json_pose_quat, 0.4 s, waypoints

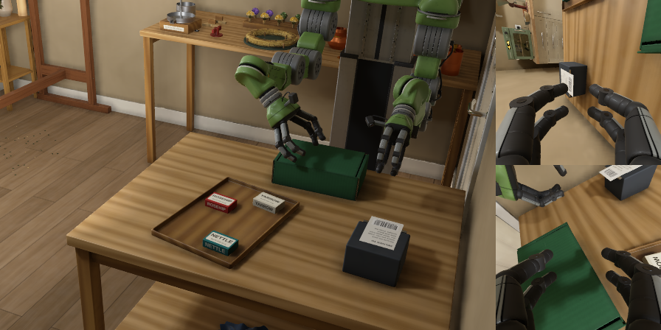R 710 -31 125, 14 74 -66, 90 -37 -23, 66, tips 18 -42 147, 18 40 147, -18 49 146, -18 -41 147. L 752 189 141, 87 -2 -49, -49 1 -87, 28, tips 18 22 147, 18 -22 146, -18 -22 147, -18 22 146. Base. Camera 2108 322 808, -83 -31 -46, -37 93 5
{"right": {"position": [0.710, -0.031, 0.125], "rotation": [0.309, -0.781, -0.468, -0.273], "gripper": 0.066, "thumb": [0.018, -0.042, 0.147], "index": [0.018, 0.040, 0.147], "middle": [-0.018, 0.049, 0.146], "ring": [-0.018, -0.041, 0.147]}, "left": {"position": [0.752, 0.189, 0.141], "rotation": [0.351, -0.603, 0.617, -0.363], "gripper": 0.028, "thumb": [0.018, 0.022, 0.147], "index": [0.018, -0.022, 0.146], "middle": [-0.018, -0.022, 0.147], "ring": [-0.018, 0.022, 0.146]}, "base": [0.000, 0.000, 0.000]}

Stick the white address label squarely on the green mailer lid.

{"right": {"position": [0.702, -0.061, 0.136], "rotation": [0.296, -0.703, -0.580, -0.286], "gripper": 0.052, "thumb": [0.018, -0.034, 0.147], "index": [0.018, 0.032, 0.147], "ring": [-0.018, -0.033, 0.147]}, "left": {"position": [0.850, 0.220, 0.144], "rotation": [0.357, -0.596, 0.618, -0.368], "gripper": 0.027, "thumb": [0.018, 0.021, 0.147], "index": [0.018, -0.021, 0.146], "middle": [-0.018, -0.021, 0.147], "ring": [-0.018, 0.021, 0.146]}}
